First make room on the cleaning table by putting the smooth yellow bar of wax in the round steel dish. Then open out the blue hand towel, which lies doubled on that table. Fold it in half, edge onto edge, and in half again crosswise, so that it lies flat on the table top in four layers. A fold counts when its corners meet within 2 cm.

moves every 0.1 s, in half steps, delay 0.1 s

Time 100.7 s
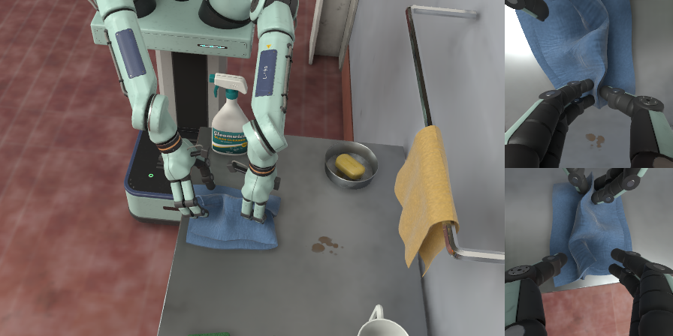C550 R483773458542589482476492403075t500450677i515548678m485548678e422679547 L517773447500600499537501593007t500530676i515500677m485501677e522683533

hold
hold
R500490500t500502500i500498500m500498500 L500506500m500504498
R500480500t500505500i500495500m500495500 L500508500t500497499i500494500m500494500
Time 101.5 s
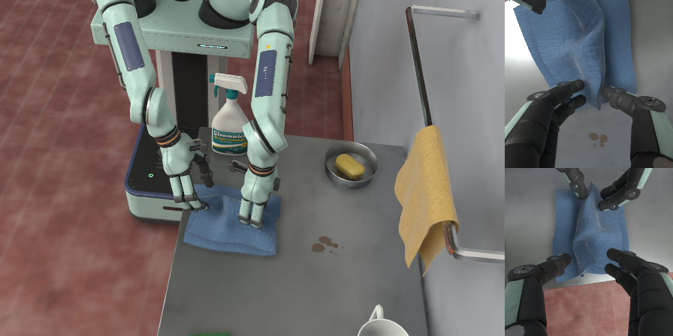C550 R483767458542589482476492403053t500462677i515537678m485537678e422676548 L517770446500600499539501592040t500538676i515474678m485475678e522682534

R499476502t500512500i500488500m500488500 L493428497499484502500t500502500
R498478504t500512500i500488500m500488500 L486452496499470502500
R497482507t500512500i500488500m500488500 L483474493499462502500
R495484511t500511500i500488500m500488500 L483484495500460500500
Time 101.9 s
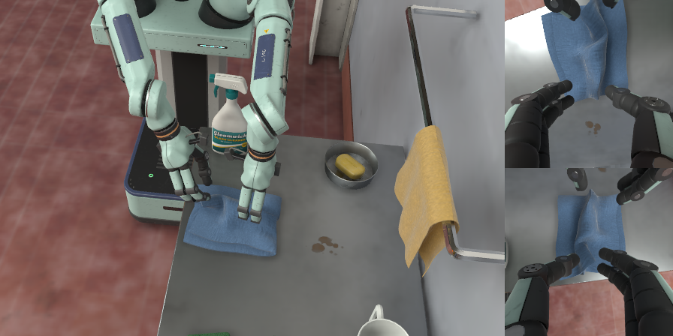C550 R483762459542589482476492403025t500476677i515523678m485523679e421672549 L515759445499600498522502598056t500540676i515462678m485461678e519678535

R496488515499498497500t500504499i500498500m500497499 L483492495500460500500
R498492514t500512495i500492497m500490496 L483496493499462502500
R496496514t500503500i500498500m500497500 L482500492499462502500
R496498514t500502500i500498500m500498500 L483502493497460501500
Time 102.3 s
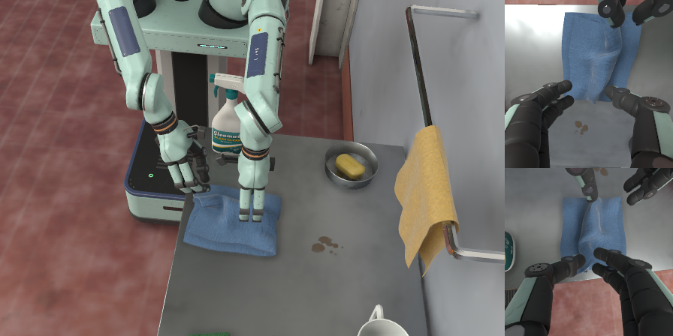C550 R482761462543588482477492403005t500487674i515515677m485514676e419668550 L511758444499600498493502600056t500540676i515462678m485461678e516679534

R496498514501498498500t500509497i500492498m500493498 L483502495497460501500
R498500514t500500501i500499501m500499501 L483498495497462501500
R496500514t500503499i500497499m500497499 L482500492499462502500
R497500512498498499500t500509496i500492497m500492497 L482502492499462502500
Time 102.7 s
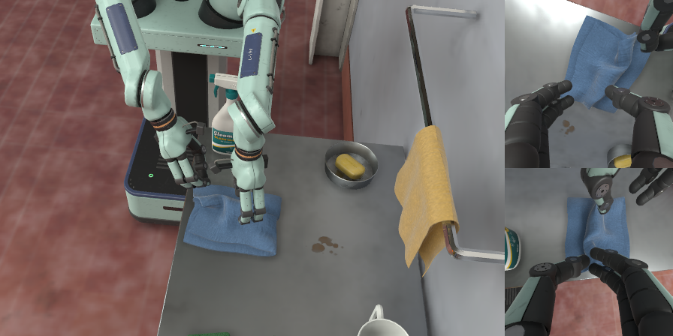C550 R481761464544588483478492403001t500489675i515512677m485512677e418665551 L508758442499600496466503594056t500540676i515462678m485461678e513680533

R496500514t500496502i500502501m500502501 L483502493499462502500
R496500514t500494503 L481500494497462501500
R494500513501500498500 L482500492497460501500
R496500514 L483498493497460501500
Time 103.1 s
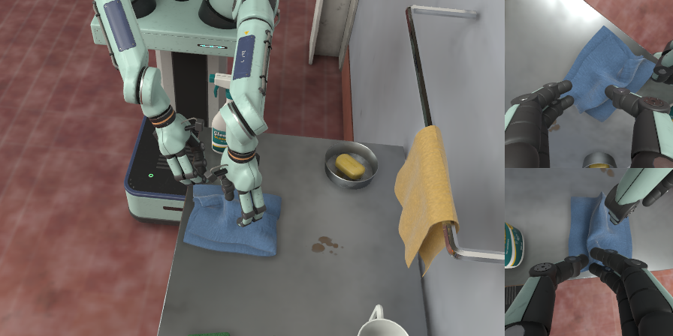C550 R481761467545588483478492403004t500486676i515513678m485513678e416662552 L504758441499600495441504580056t500540676i515462678m485461678e510681533

R497500512499498497500 L483500493499462502500
R499500513 L483500493499462502500
R495500511 L483502493499462502500
R496500514 L481500494499462502500
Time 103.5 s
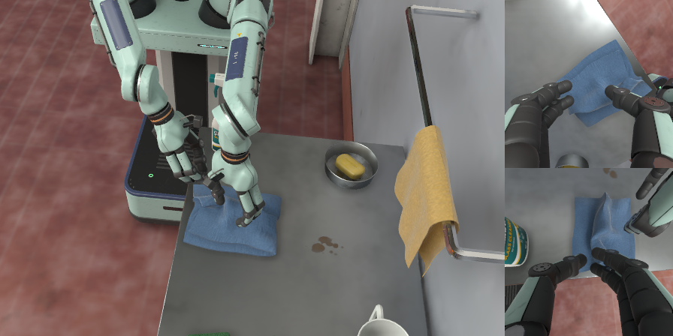C550 R480761469546587482479491403006t500485677i515514678m485513678e414660553 L501758439500600494420503561056t500540676i515462678m485461678e507684532

R496500514500498500500 L482500492497462501500
R498500514 L483500493497460501500
R497500512 L483500493499460502500
R496500514501498498500 L482500492499462502500
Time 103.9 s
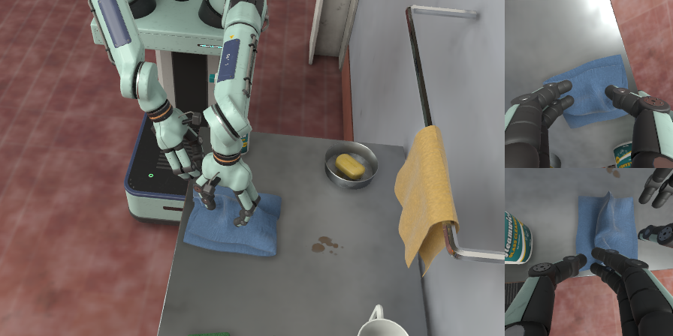C550 R479761472546587483480491402006t500485677i515514678m485513678e412658554 L497758438500600493407503535056t500540676i515462678m485461678e504687531

R496500514 L483502495499464502500
R495500511 L485500496498470499500
R499500508498500499500 L491500496498482499500
hold
